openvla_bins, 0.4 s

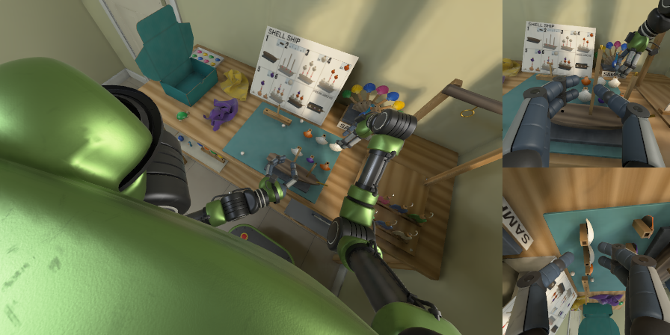R 376 -119 734, -26 24 94, -54 77 -34, 35, tips 0 -27 145, 12 25 146, -12 25 147. L 125 -15 629, 51 -75 42, 86 46 -22, 21, tips 0 20 145, 12 -18 147, -12 -18 147. Base. Camera 1493, 0 -44 -90

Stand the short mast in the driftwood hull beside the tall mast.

128 128 128 128 128 128 71 128 128 128 128 128 128 128 128 128 122 112 133 128 127 127 42 128 128 128 128 128 128 128 128 128 128 128 128
